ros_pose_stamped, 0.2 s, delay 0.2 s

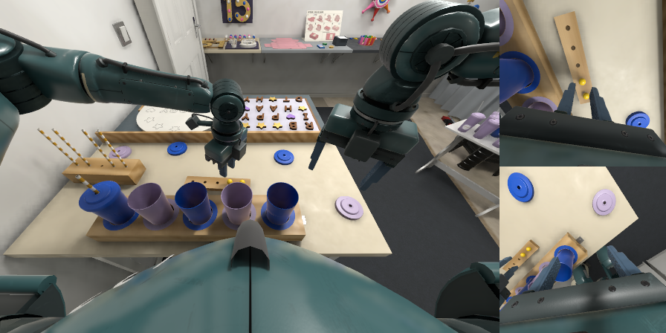R 318 -174 1044, 1 2 -100, -50 -86 -2, 88. L 422 64 938, 7 10 -99, 86 -51 1, 28. Base. Head 0 48. Camera 108 0 1295, 67 0 -74, 0 -100 0
right_pose: {position: {x: 0.3181, y: -0.1736, z: 1.0440}, orientation: {x: -0.965, y: 0.261, z: -0.001, w: 0.009}}
right_gripper: {position: 0.0879}
left_pose: {position: {x: 0.4220, y: 0.0644, z: 0.9383}, orientation: {x: -0.867, y: -0.495, z: -0.056, w: 0.028}}
left_gripper: {position: 0.0279}
base: {forward: 0.0000, left: 0.0000, turn_left: 0.000}
head: {pan: 0.002, tilt: 0.839}

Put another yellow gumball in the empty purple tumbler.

right_pose: {position: {x: 0.3294, y: -0.2742, z: 1.0698}, orientation: {x: -0.965, y: 0.261, z: -0.002, w: 0.005}}
left_pose: {position: {x: 0.4199, y: 0.0592, z: 0.9238}, orientation: {x: -0.863, y: -0.502, z: -0.055, w: 0.030}}
base: {forward: 0.0001, left: 0.0000, turn_left: 0.000}
head: {pan: 0.004, tilt: 0.838}
